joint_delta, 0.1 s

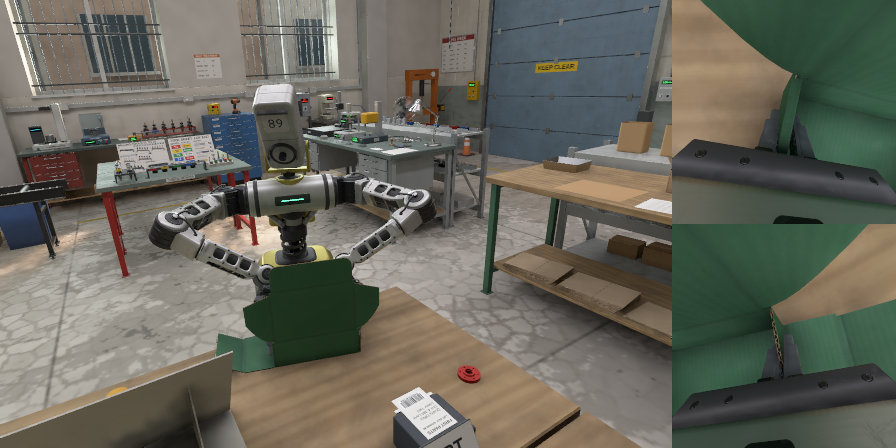R joints 94 29 -127 115 -142 62 -73, 462 -112 850, 56 1 -83, 2 -100 0, 2. L joints 91 33 -121 115 -135 64 -79, 449 119 847, 48 1 -88, 3 -100 1, 15. Torso joints 419. Base. Camera 1390 -74 1541, -93 16 -34, 18 98 -5

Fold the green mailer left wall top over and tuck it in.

R500500500499498500500498 L496501492507471507510485 B500500500
